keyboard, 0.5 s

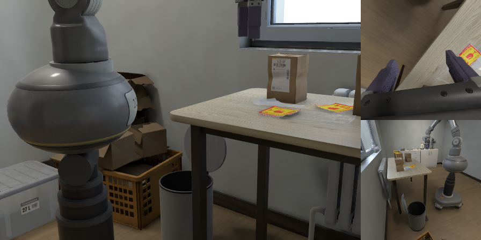R 169 38 992, 1 100 0, -8 0 100, 94. Camera 1061, -1 25 97, 100 2 0

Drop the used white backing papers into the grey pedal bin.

> d31 f41 w104 i2 q11 l4
